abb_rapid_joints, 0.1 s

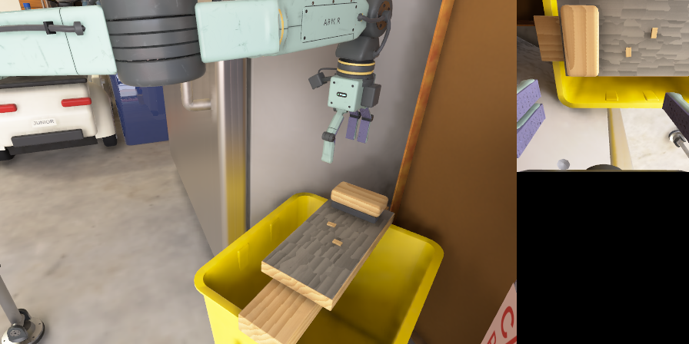R joints 46 95 -91 68 95 -92 83, 846 -126 559, -1 0 -100, -87 -50 1, 120. Torso joints 343. Camera 454 -626 845, 34 81 -48, 92 -38 2
MoveAbsJ [45.6,95.4,-90.9,68.2,95.3,-91.5,82.5], vmax, fine, tool0;
g_MoveTo 119.9;
Set_torso [342.9];

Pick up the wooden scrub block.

MoveAbsJ [38.4,93.6,-91.4,56.6,93.1,-90.6,77.9], vmax, fine, tool0;
